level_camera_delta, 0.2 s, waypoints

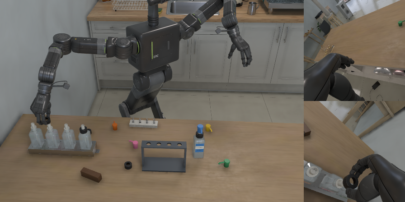R -536 934 1189, -12 98 15, -21 12 -97, 29, tips 15 22 124, 24 67 125, 6 66 126, -10 43 56, -22 41 51. L 457 826 1553, 0 100 0, -57 0 82, 96, tips 15 12 123, 21 -106 124, 4 -106 125, -13 -107 122, -28 -104 102. Base. Camera 2014, -1 57 82, 100 2 0

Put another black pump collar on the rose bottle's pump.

R499504501500501500485t501517496i499492498m500491496r500499500l501499501 L500500500500500500500
